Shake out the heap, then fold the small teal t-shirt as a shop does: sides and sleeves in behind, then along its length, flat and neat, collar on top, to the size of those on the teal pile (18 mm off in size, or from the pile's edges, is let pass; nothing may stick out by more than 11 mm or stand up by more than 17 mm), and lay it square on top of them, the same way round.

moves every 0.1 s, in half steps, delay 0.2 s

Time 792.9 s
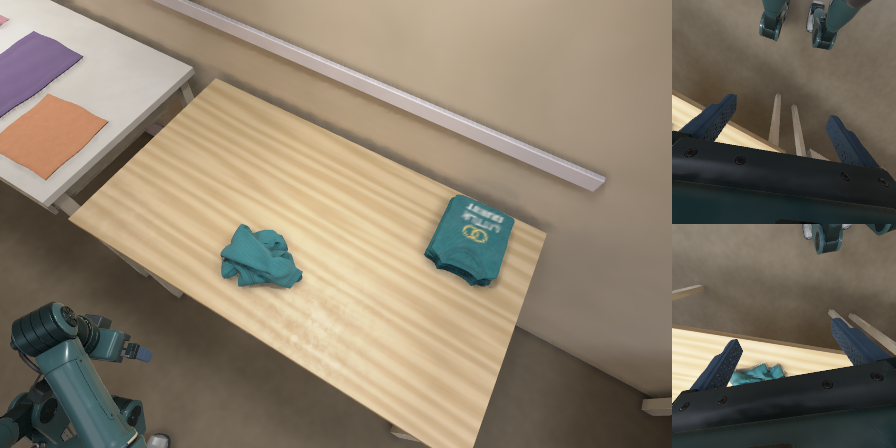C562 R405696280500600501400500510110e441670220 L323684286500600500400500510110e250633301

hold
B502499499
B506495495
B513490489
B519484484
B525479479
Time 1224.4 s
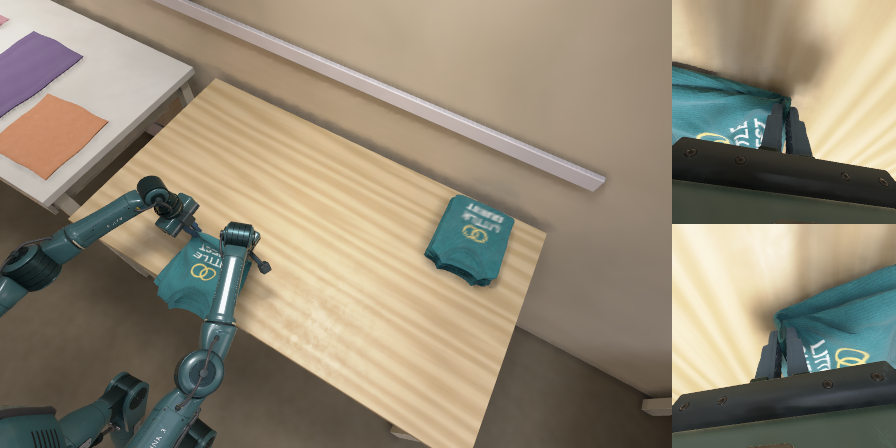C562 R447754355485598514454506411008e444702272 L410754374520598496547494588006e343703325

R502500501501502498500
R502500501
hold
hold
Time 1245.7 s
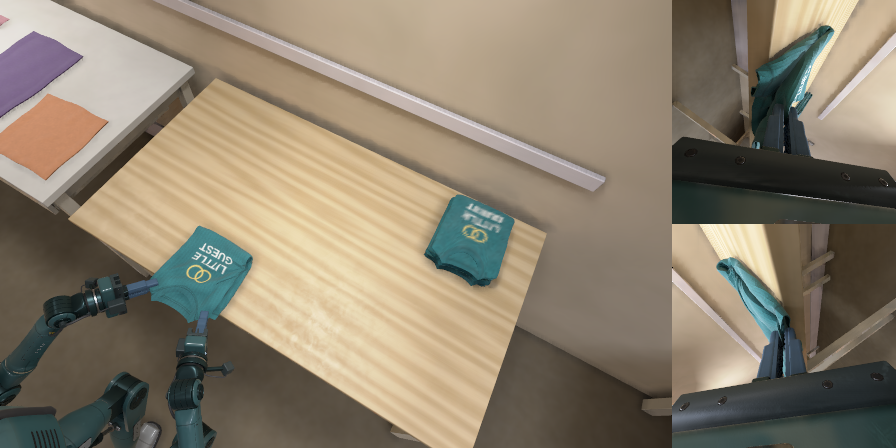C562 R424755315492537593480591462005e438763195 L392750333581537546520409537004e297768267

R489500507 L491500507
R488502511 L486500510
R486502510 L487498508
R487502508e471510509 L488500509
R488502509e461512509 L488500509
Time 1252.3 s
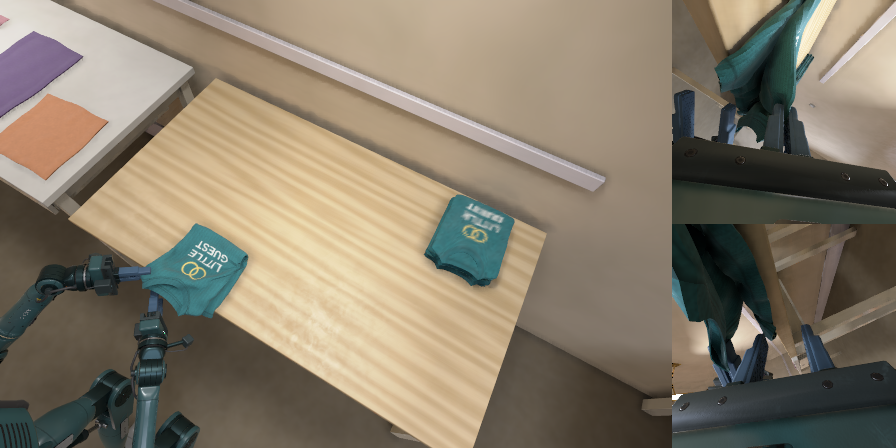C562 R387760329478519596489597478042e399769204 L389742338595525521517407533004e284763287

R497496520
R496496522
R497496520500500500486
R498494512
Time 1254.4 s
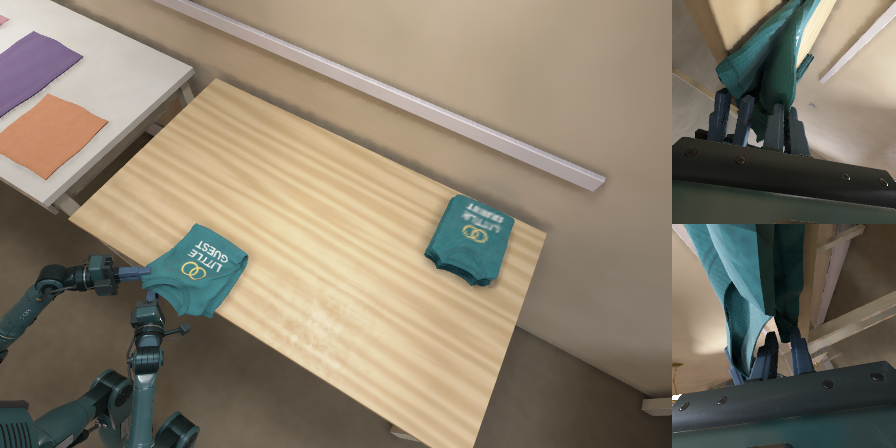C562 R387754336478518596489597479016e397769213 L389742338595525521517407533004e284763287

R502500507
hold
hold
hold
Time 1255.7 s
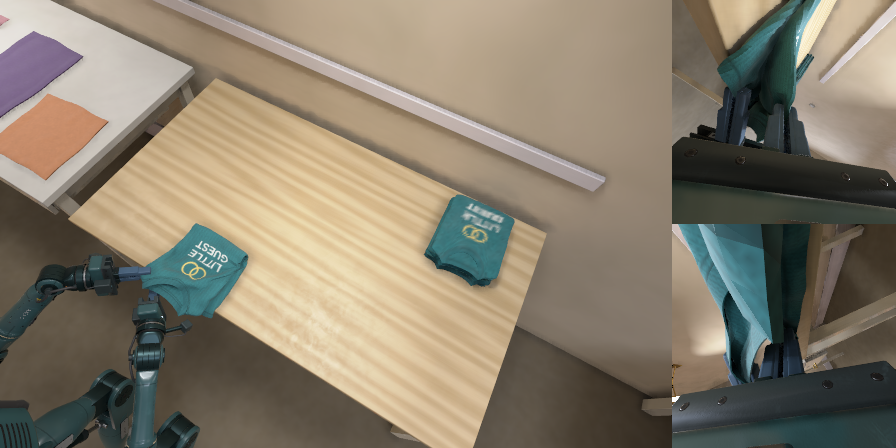C562 R387754337478519596489597478002e398769214 L389742338595525521517407533004e284763287

R501498496
R503496492
R505496491
R505496491
R505496491
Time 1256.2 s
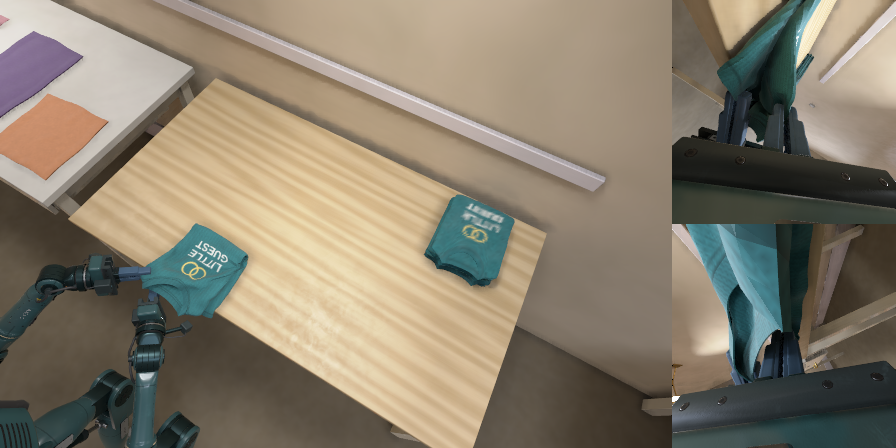C562 R388753336478519596489597478002e398769213 L389742338595525521517407533004e284763287

R505496491
hold
hold
hold
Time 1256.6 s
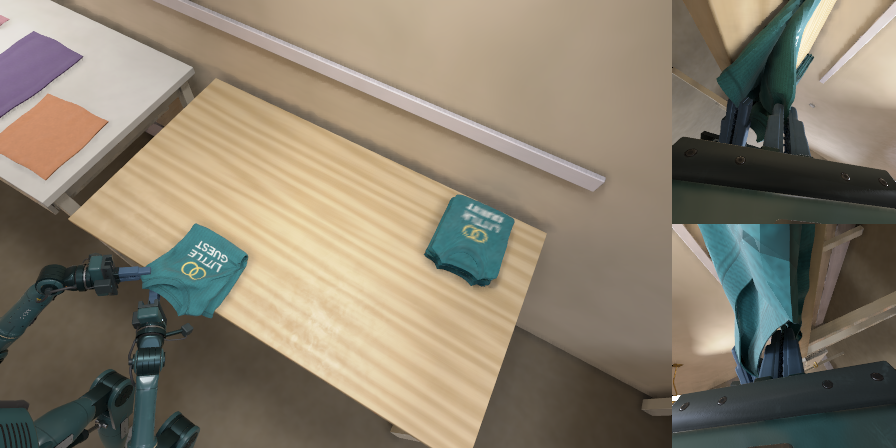C562 R388752334478519596489597478002e398769212 L389742338595525521517407533004e284763287

hold
R505500498502498501500
R511500498
R514500496499496502500
R512498496
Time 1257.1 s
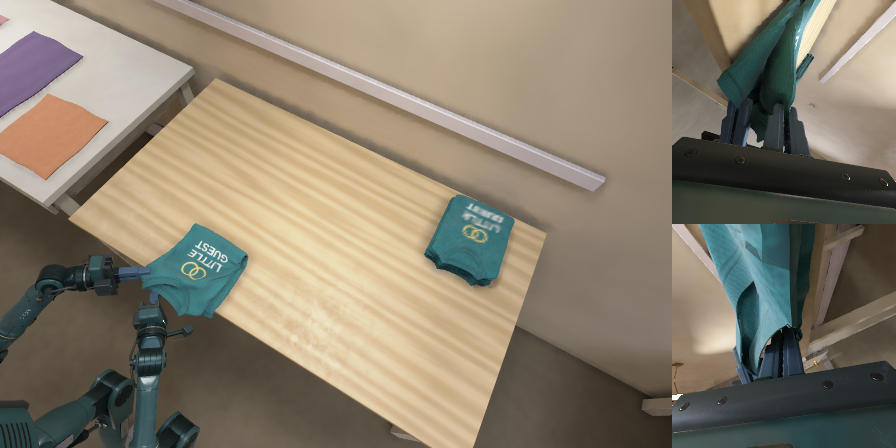C562 R390753334477518596489597479002e400769211 L389742338595525521517407533004e284763287

R512498496500496500500
R512500496
R511504498
R507504498502498501500
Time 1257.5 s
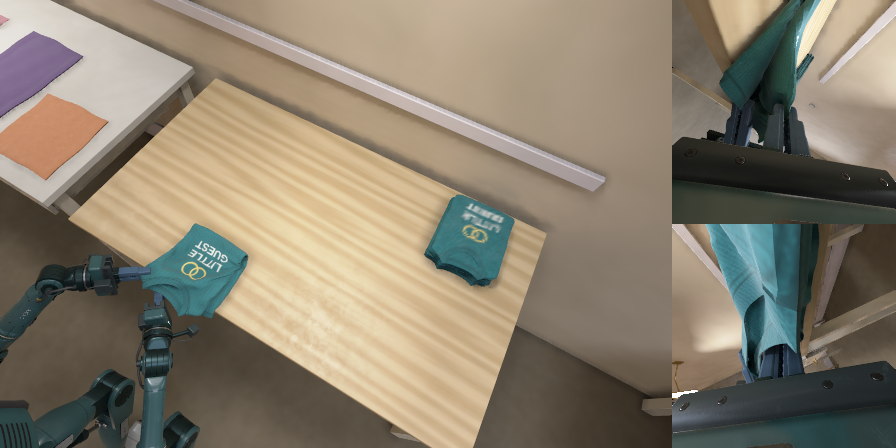C562 R392752333474518595489597478002e405769211 L389742338595525521517407533004e284763287

R506504500
R506506500
R507506498
R507506498
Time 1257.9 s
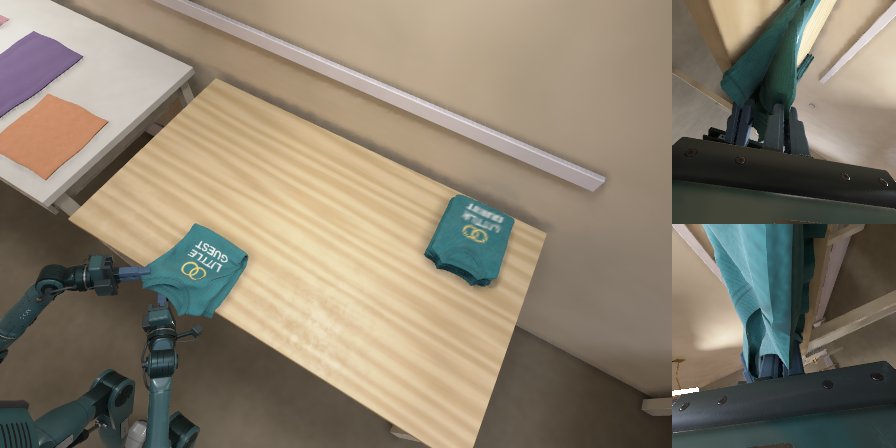C562 R394753333473517595489597479002e408768210 L389742338595525521517407533004e284763287

R507506498500498500500e520496497
R506506500e522496497
R504502499
hold
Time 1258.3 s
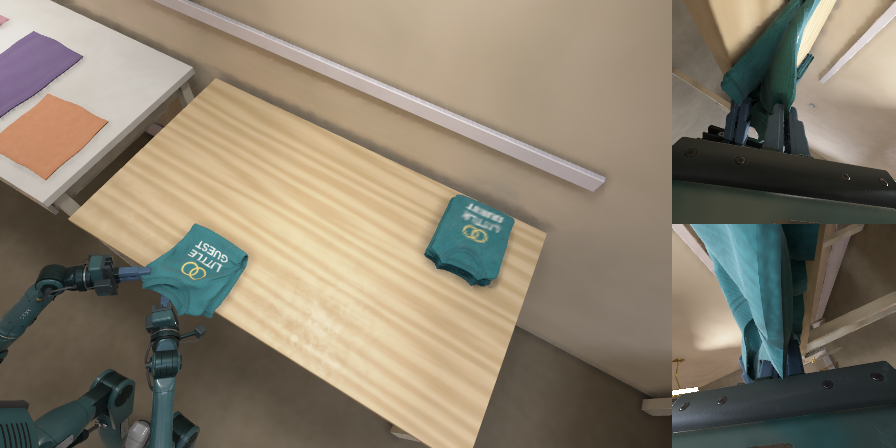C562 R395755333472517595489597479002e411768209 L389742338595525521517407533004e284763287

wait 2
R501502498
R501506496
R502508494
R502506494
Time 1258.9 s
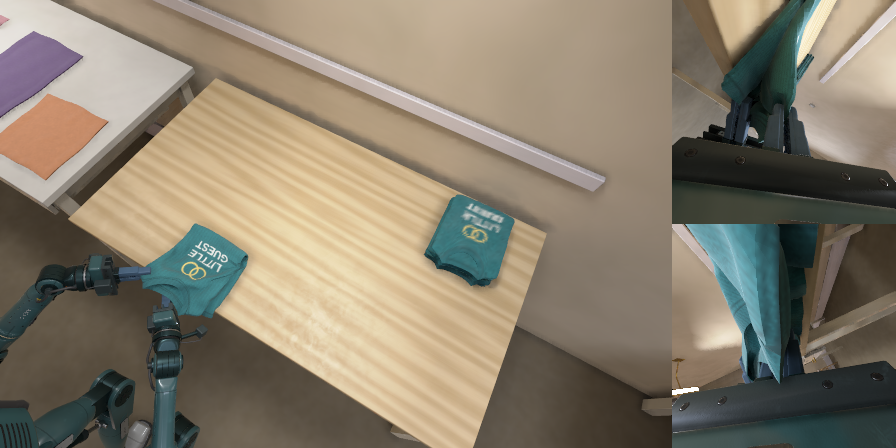C562 R395755332472517595489597479002e411768209 L389742338595525521517407533004e284763287

R501506496
R503506497
hold
R501502498
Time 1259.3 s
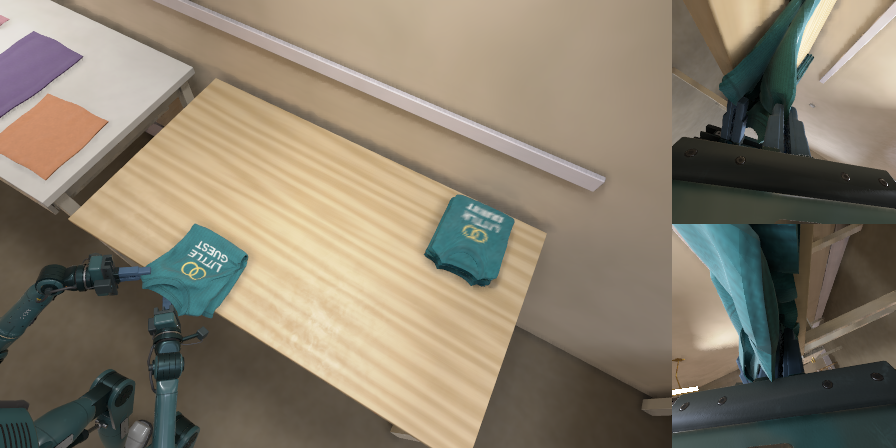C562 R396756331472517595489597479002e412768208 L389742338595525521517407533004e284763287

hold
hold
R500500500500500500511
hold
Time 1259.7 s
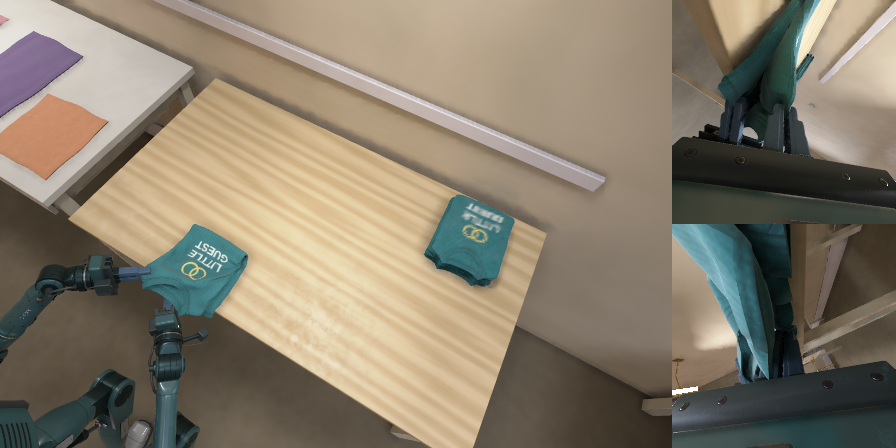C562 R396757331472517595489597479002e412767207 L389742338595525521517407533004e284763287

R500498500
hold
hold
hold
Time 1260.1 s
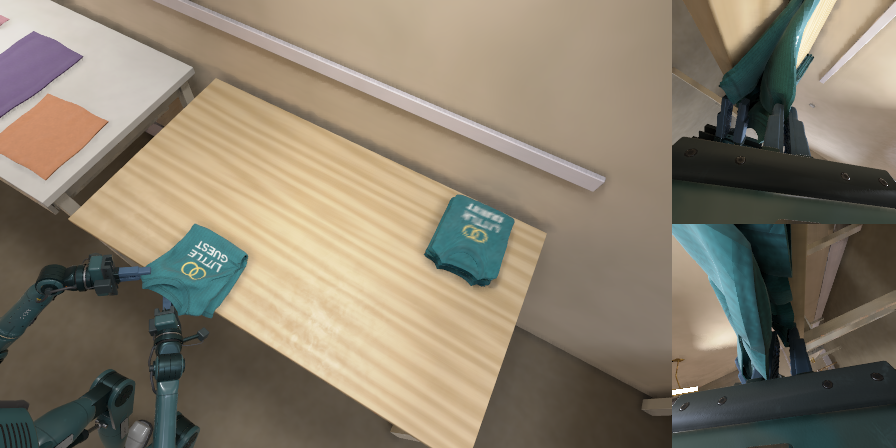C562 R396757331472517595489597479013e412768207 L389742338595525521517407533004e284763287

R501498503
hold
R500498500500500500507
R499500496
R500502494
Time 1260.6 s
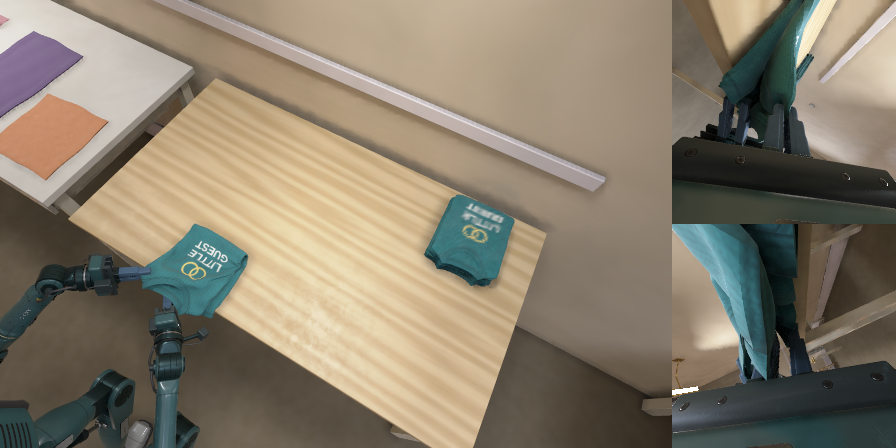C562 R396756331472517595489597479015e412767208 L389742338595525521517407533004e284763287

R500502494
R500502494
R499502491
R499504491
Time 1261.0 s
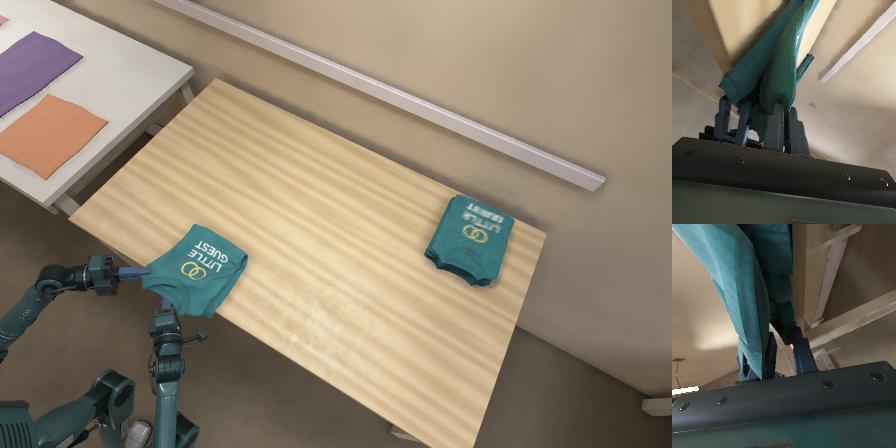C562 R396756330472517595489597479020e412768206 L389742338595525521517407533004e284763287

R498508487500500500503
R497510484500500500503
R498512482
R498514482
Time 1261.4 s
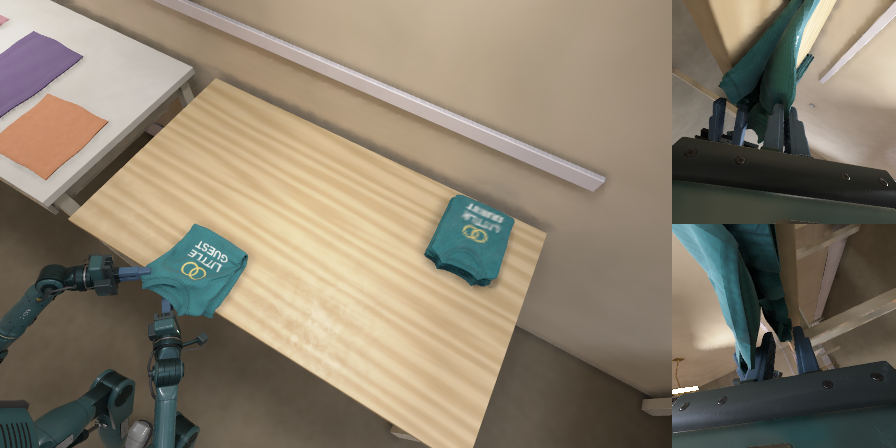C562 R396758327472517595489597479023e412768203 L389742338595525521517407533004e284763287

R498514482
R501512479497500501517
R516510466493508502500
R532508452489514502500
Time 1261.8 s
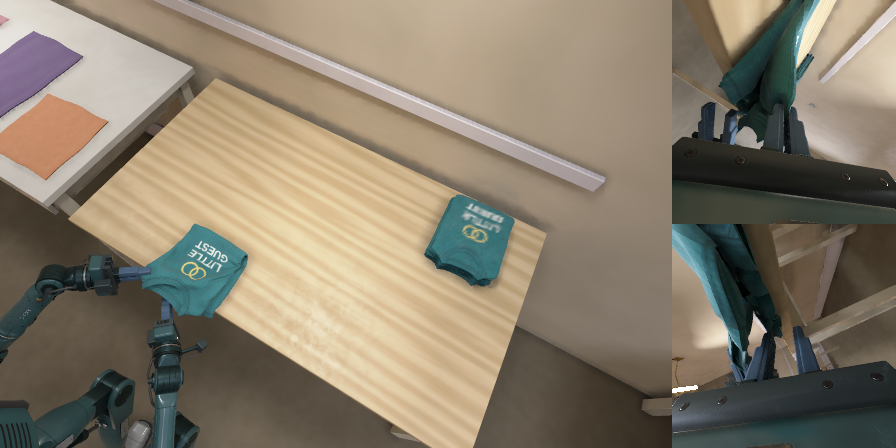C562 R396761323472518594489597478032e412767198 L389742338595525521517407533004e284763287

R539508444485518501500
R540506446485518501500e472494454
R525504466
hold
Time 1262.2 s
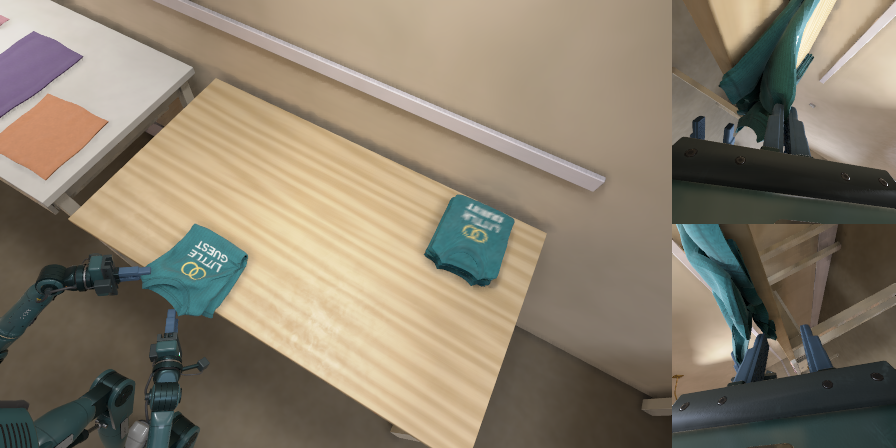C562 R403762312483527595485594471040e405767188 L389742338595525521517407533004e284763287

R502500501500502500500
hold
hold
R510498497497502501515 L501508496501492504500
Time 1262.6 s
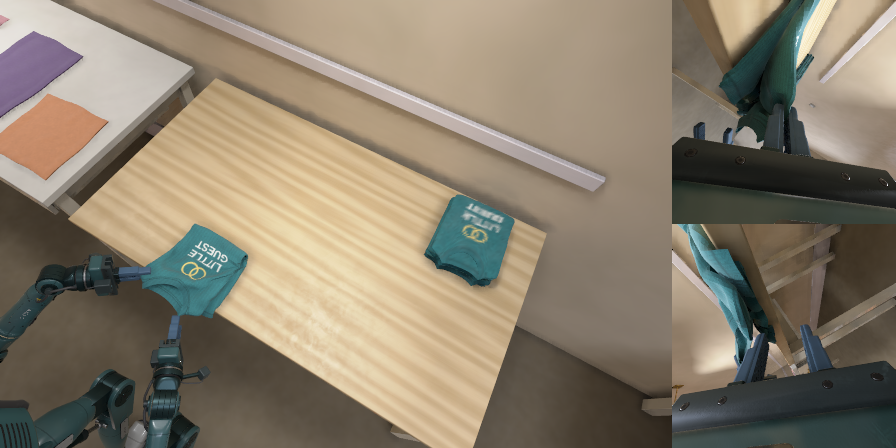C562 R404762311485528595484594470040e405766187 L389742338595525521517407533004e284763287

R517496493496504501500 L500518494502484507500
R520496492494504500500 L498520493501480509500
R520496492494506500500 L498520495499480508500
R522494493493506502500 L498520495501480509500
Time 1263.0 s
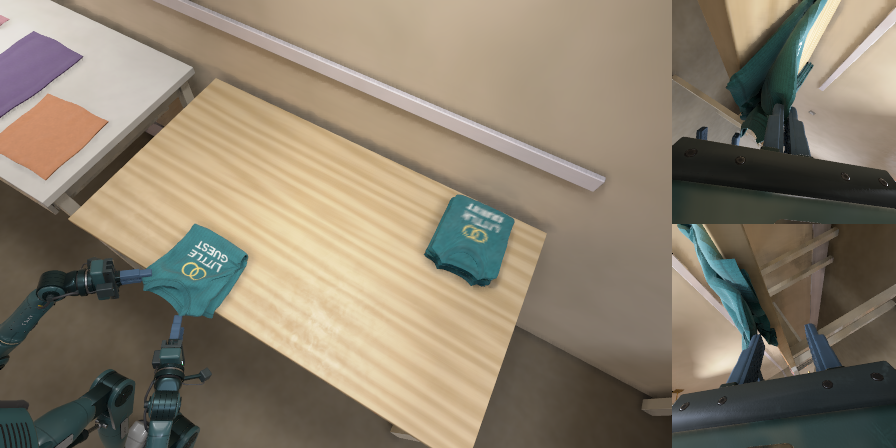C562 R407762310487531594483593468055e405766187 L389745337591529530518408534004e286765282

R520496492493506502500 L498522495501480509500
R522494493494506500500 L498522495501480509500
R520494492494506500500 L498520495501482509500
R512498496 L499512496500490506500
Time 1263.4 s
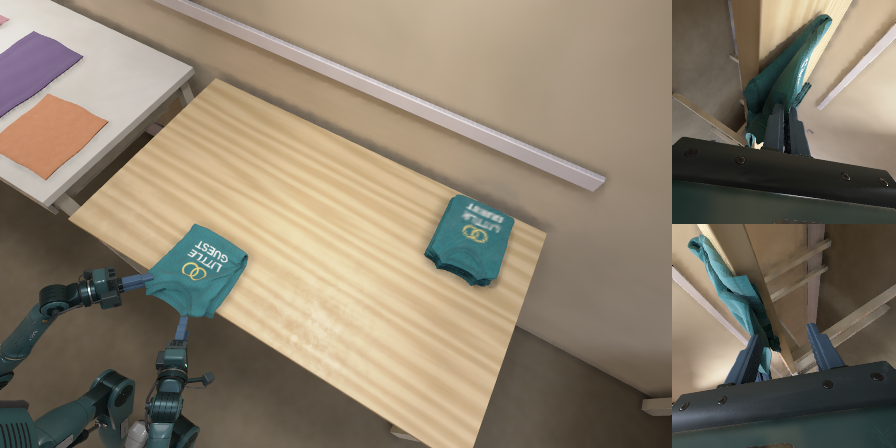C562 R412761308491535593481591464055e404767188 L389749336584534543519409537004e291768272

L499504497499496502500
L500500500
hold
hold
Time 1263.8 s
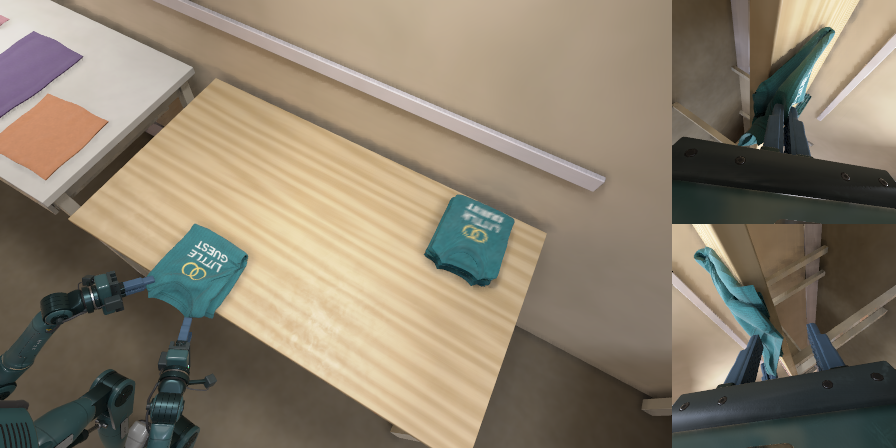C562 R413760308492537593480591463055e404767188 L389751335581536547519409538004e293768269

hold
hold
L501502498
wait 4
R502498507500500500507
R504496514
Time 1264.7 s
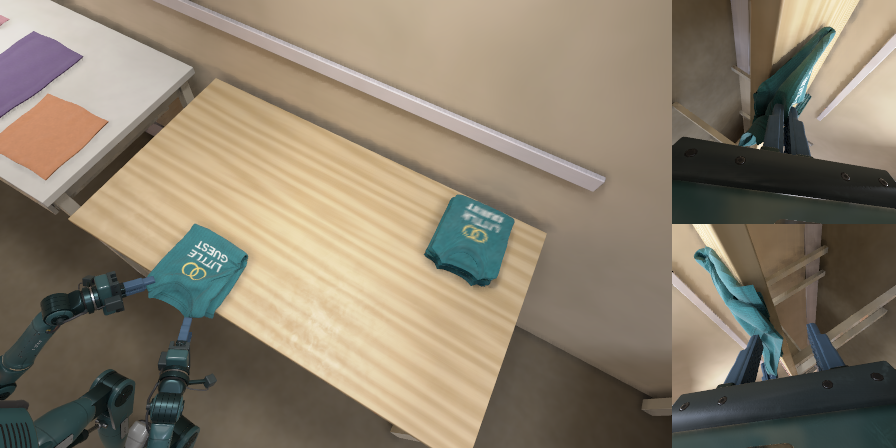C562 R413760308492537593480591463055e404767188 L389751335581536547519409538004e293769269

R505496517
R507498517
R508498520
R510498520
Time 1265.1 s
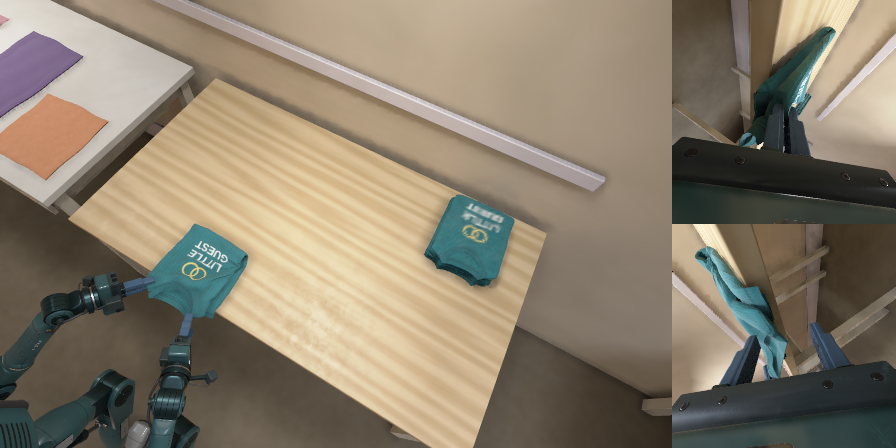C562 R414760311492536593480591463062e405767192 L389751335581536547519409538004e293769269

R514496522
R513496524
R513498524e519500524
R510496520500500500476
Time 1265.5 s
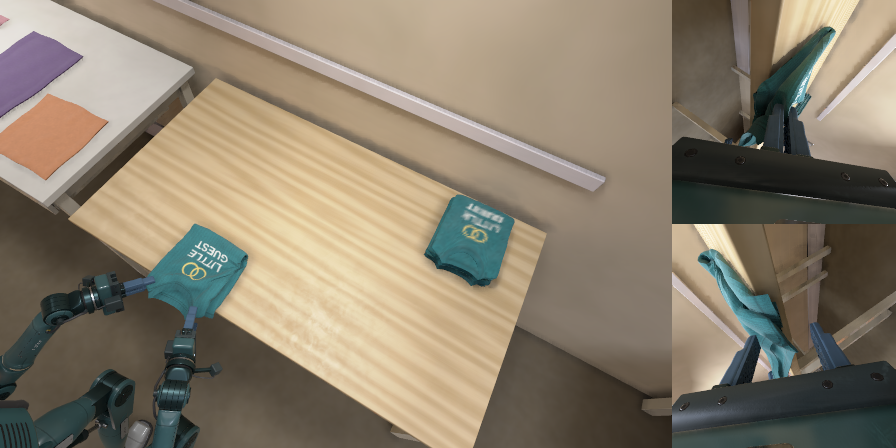C562 R417759316492537593481591463062e407768197 L389751335581536547519409538004e293769269

R507492511
R499488502
R498486495
R498484495500500500479
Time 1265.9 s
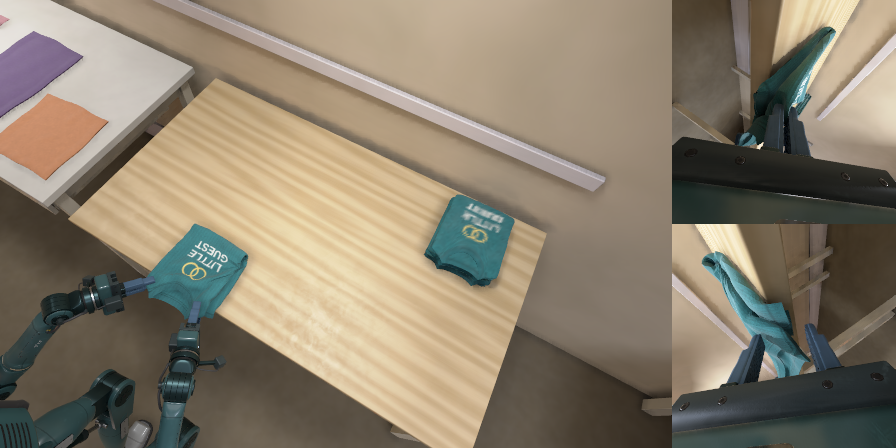C562 R418758318492537593481591463041e409768200 L389751335581536547519409538004e294769269

R499486496
R499490497
R499490497500500500497
R500490500500500500490
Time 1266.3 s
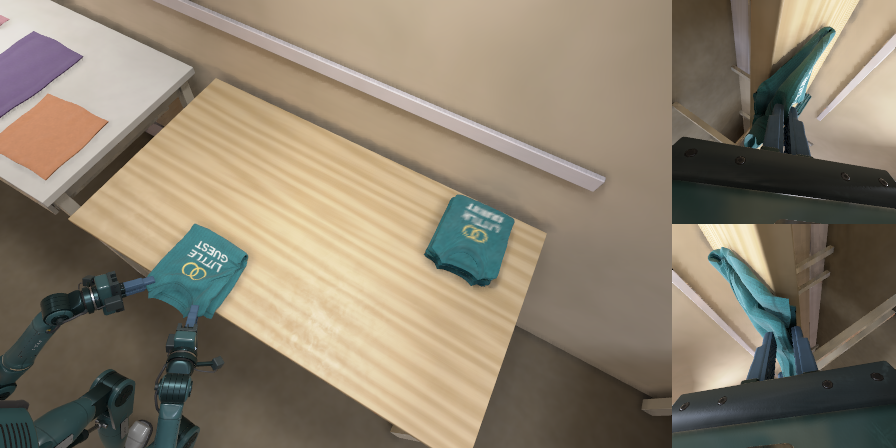C562 R417755317492537593480591462020e409768201 L389751335581536547519409538004e294769269

R502494501500500500491
R501500503500500500495
hold
hold
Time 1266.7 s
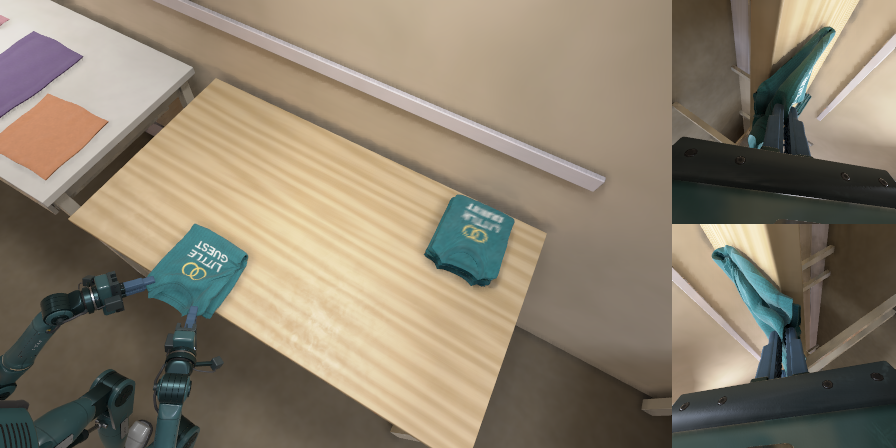C562 R418754317492537593480591462003e409768201 L389751335581536547519409538004e294769269

R500500500
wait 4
R503494499
R505490498
R507488498
R507488498
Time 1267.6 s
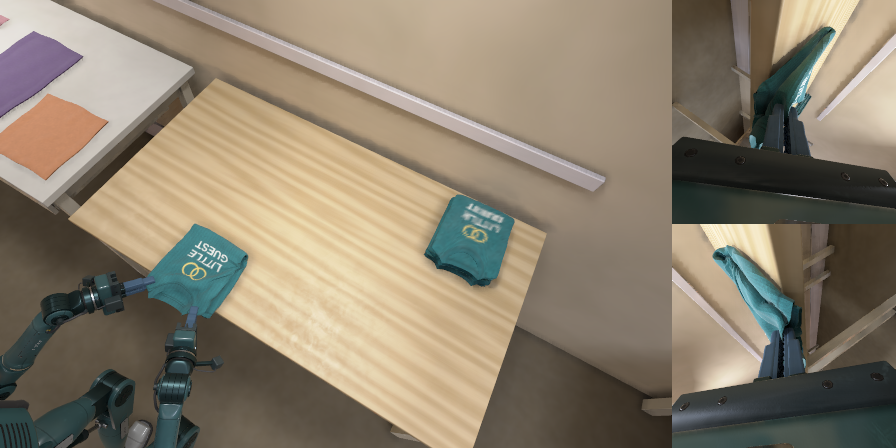C562 R418753317492537593481591462003e410768202 L389751335581536547519409538004e294769269

R505488498
R505490498
R505494498
R508500496
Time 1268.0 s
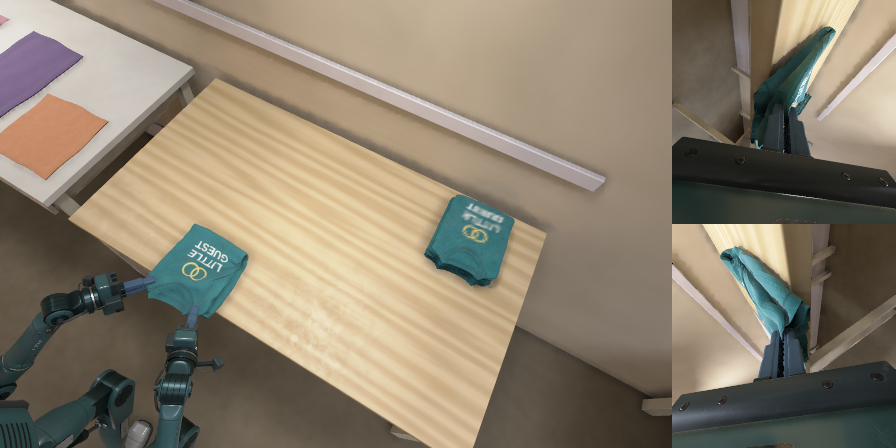C562 R419751317492537593481591462003e411768202 L389751335581536547519409538004e294769269

R508502496
R506504496
R506504496
R506504494
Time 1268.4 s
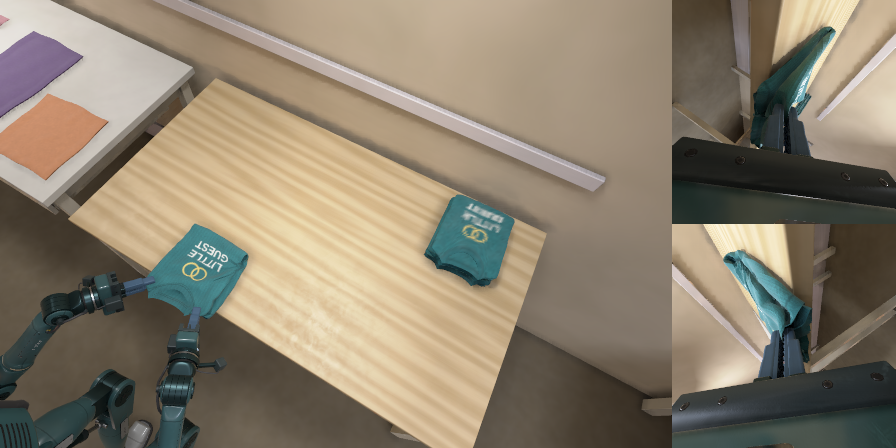C562 R421750316492537593481591462003e412767201 L389751335581536547519409538004e294769269

hold
hold
hold
R500500500500500500511
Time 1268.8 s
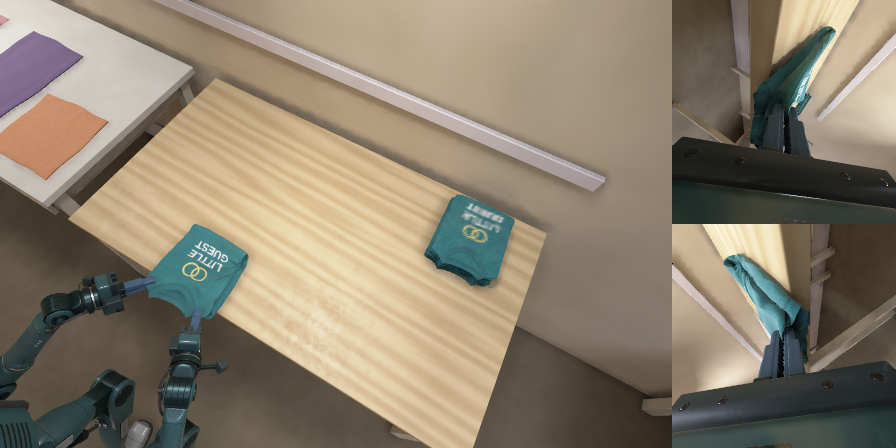C562 R421751315492537593480591462003e412767200 L389751335581536547519409538004e293769269

hold
hold
hold
hold
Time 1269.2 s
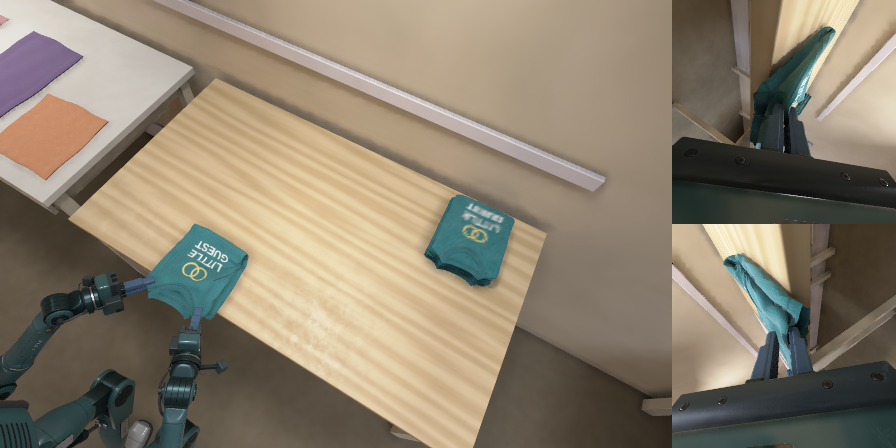C562 R421751315492537593480591462014e412767200 L389751335581536547519409538004e293769269

R499498502
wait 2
R502498501
R501498503
R499498502500500500504
hold
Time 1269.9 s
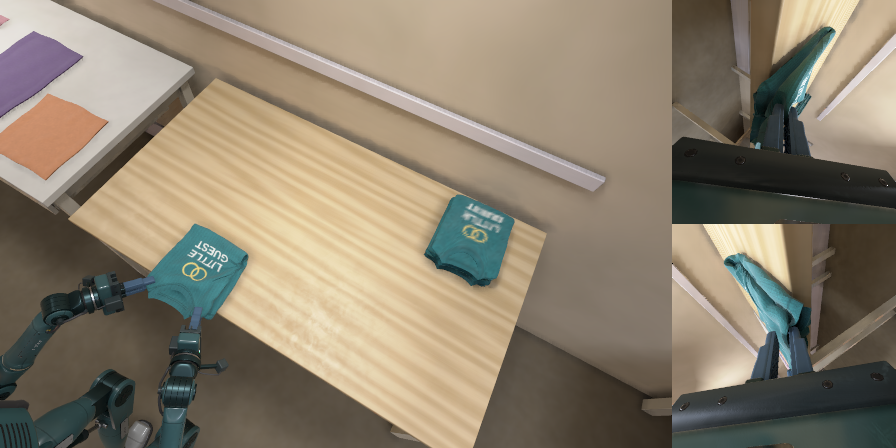C562 R421751316492537593480591462014e412767201 L389751335581536547519409538004e294769269

R499500497
R499502497
R499504497
R499504497
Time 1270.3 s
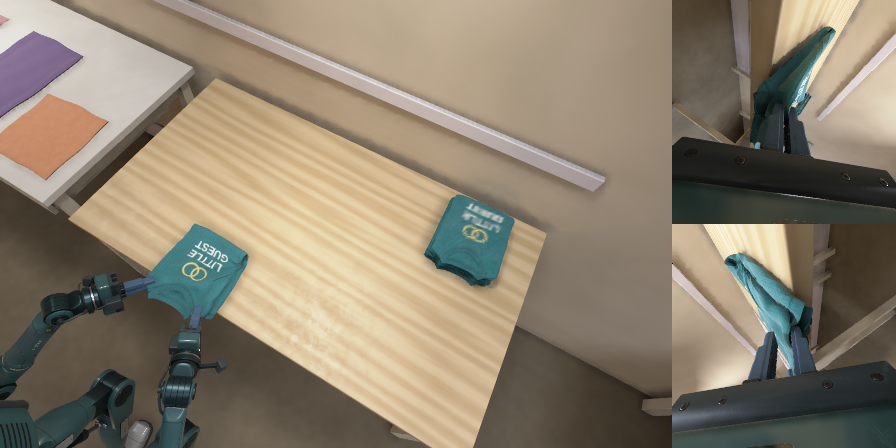C562 R421750316492537593480591462018e412767201 L389751335581536547519409538004e294769269

hold
hold
hold
R499500497
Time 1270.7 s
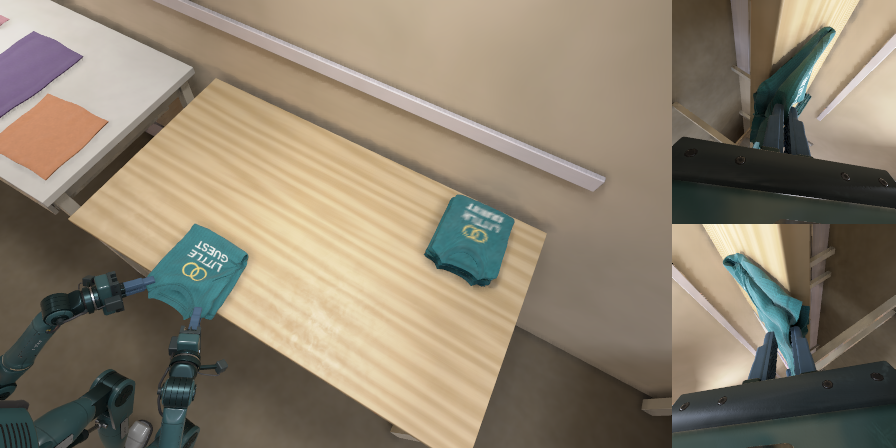C562 R421751315492537593480591462018e412767200 L389751335581536547519409538004e294769269

R498502495
R496504494
R496504494
R496504494
R498504495
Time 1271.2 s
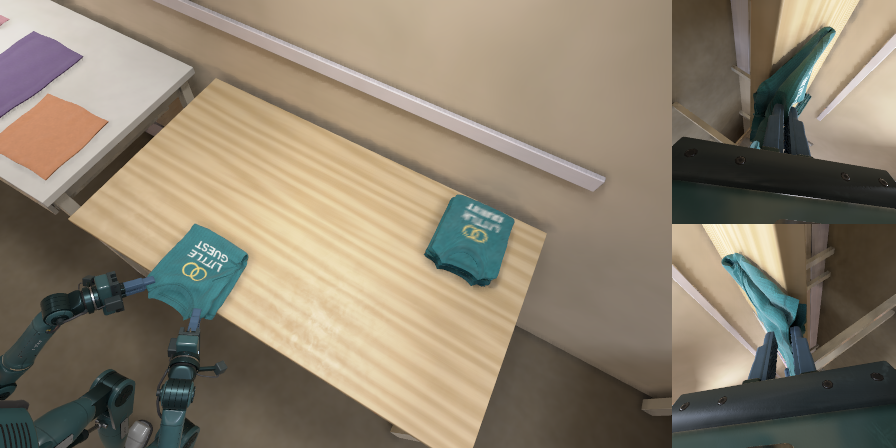C562 R420752314492537593480591462018e411767199 L389751335581536547519409538004e294769269

R499502497
hold
hold
hold
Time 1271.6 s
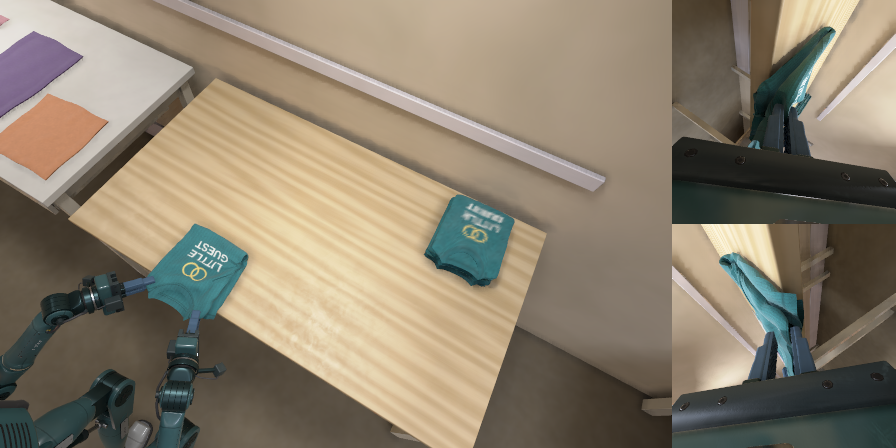C562 R420752313492537593480591462018e411767198 L389751335581536547519409538004e294769269

R500502500500500500506 L500502500
R502504501 L499506497
R503506499 L499510497
R503506499 L499510497
R503506499 L501510498
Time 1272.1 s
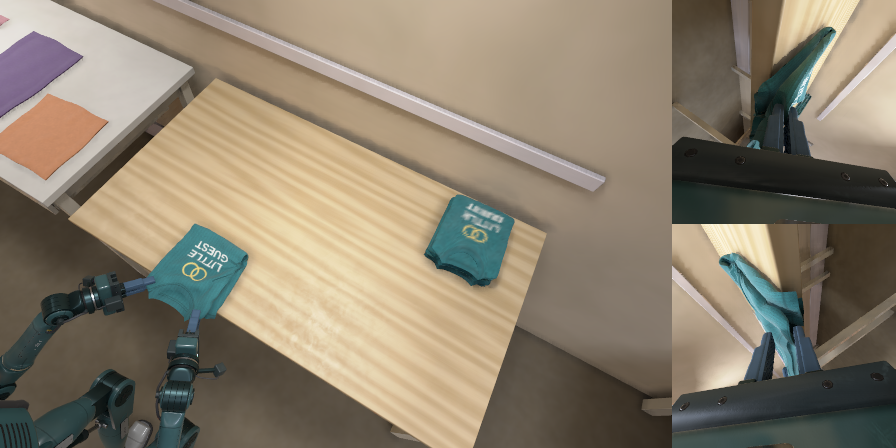C562 R420753313492537593480591463024e411767198 L389752335581536547519409538004e293769268

R503504499500500500508 L501510498500500500511e502502488
R502504501
R504506501
R504506501 L499498502
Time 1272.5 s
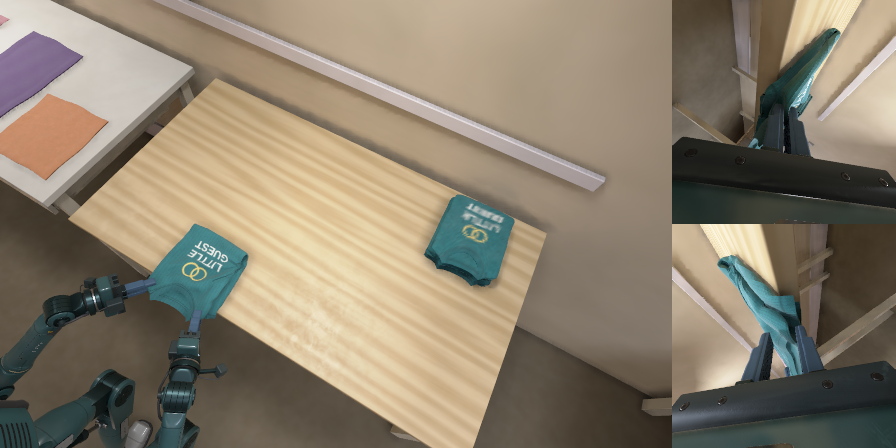C562 R421754313492537593480591463032e411767197 L389754335581536547519409538007e293769267

R504506501500500500514 L499498502500500500515
R502506501 L499502497
R503508499 L496508492
R503508499 L493510489
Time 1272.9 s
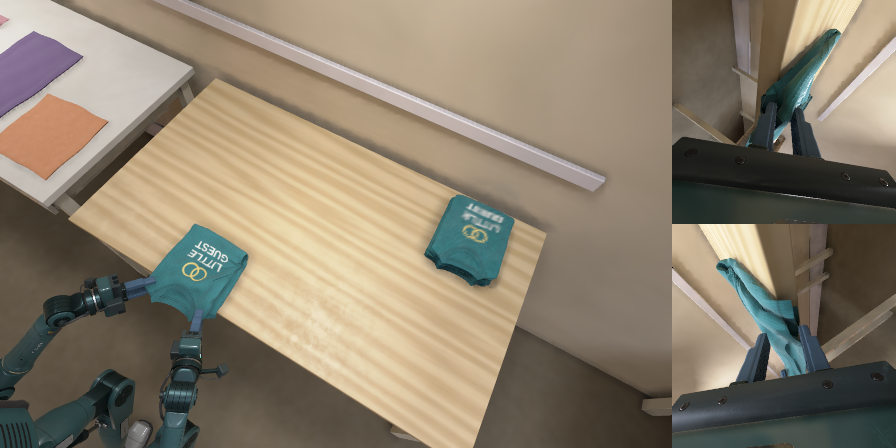C562 R421755314492537593480591462045e411767197 L389754335581536547519409538028e293769266

R503510499500500500526 L493510491500500500540e496500482
R503512499 L496516494500500500540
R504516499e508496490 L497520497500500500533
R504516499 L496524499
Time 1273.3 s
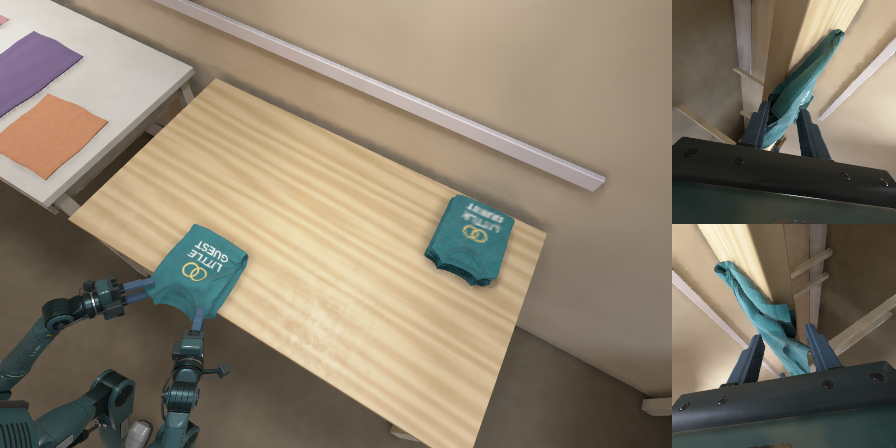C562 R422757313492537593481591462060e411767195 L387756333581536547519409538043e292769263

R504516499 L497522501
L497514501
hold
hold
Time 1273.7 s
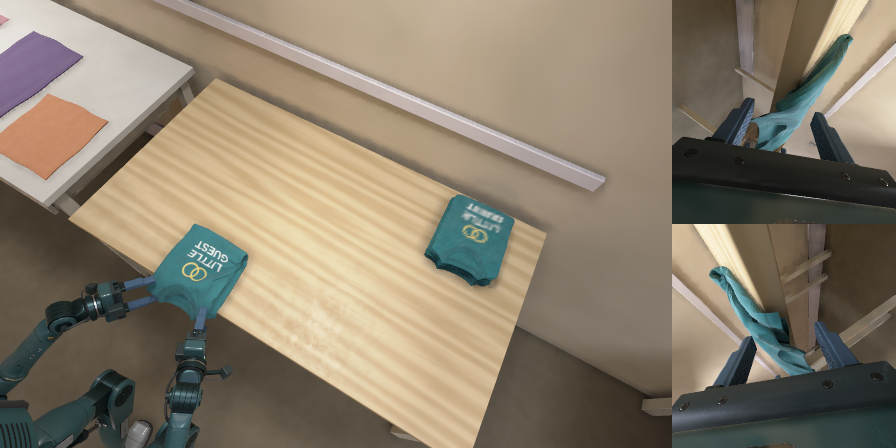C562 R423760313492537593480591462072e412766194 L387761333581536547519409538072e290769262

R500500500
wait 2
R499500502
R497500503 L497500501 B500498500
R492500504 L494500504 B500496500
R489500507 L491500507 B499494500
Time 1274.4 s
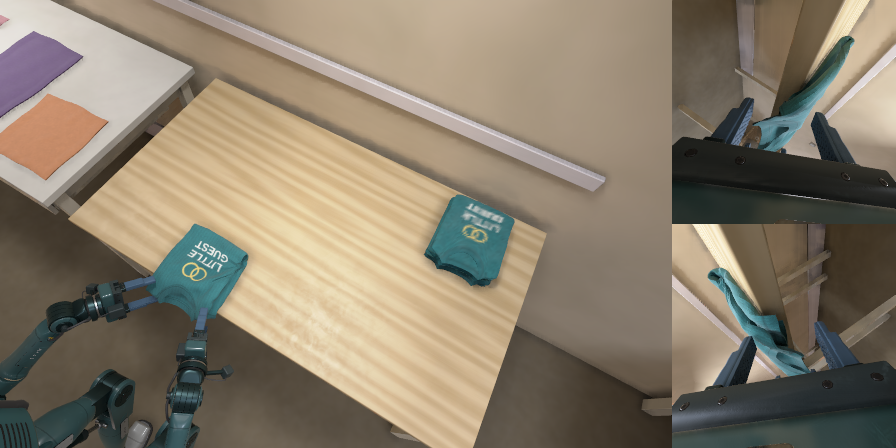C562 R423760313492537593481591462072e412766194 L387761333581536547519409538072e290769261

R486500510 L488500511 B499492500
R483500511 L483500511 B499490500
R483500513 L481500512 B499488500
R480500514 L480500514 B498487500
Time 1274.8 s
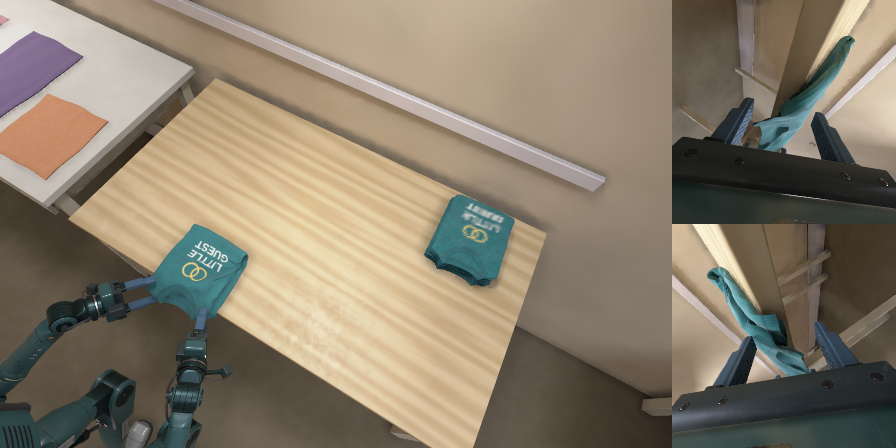C562 R423760313492537593481591463072e412767194 L387761333581536547519409538072e290769261

R476500515 L478500515 B498486500
R475500517 L475500517 B498485500
R474500519 L475500517 B498484500
R475500517 L474500519e472494520 B498484500
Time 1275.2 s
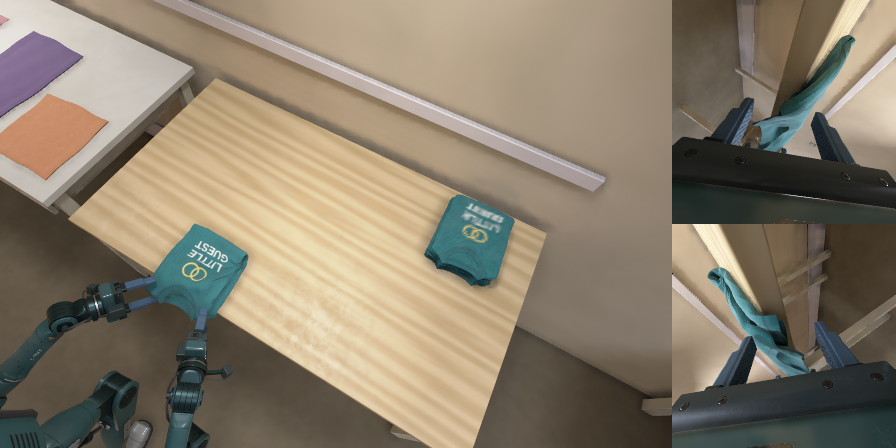C562 R423760313492536593480591463072e413768194 L387761333581536547519409538072e291768260

R475500517 L474500519 B498484500
R474500519 L474500519 B498485499
R474500519 L477500517 B498485499
R475500517 L477500517 B498485500
